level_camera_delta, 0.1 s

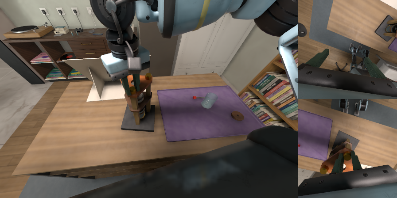R -55 232 240, 1 100 -1, -83 0 -56, 23. L -343 120 45, 0 100 0, 97 0 26, 110. Base. Camera 503, 0 76 65, 100 0 0

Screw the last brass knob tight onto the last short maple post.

R500500501500554499492 B500500500
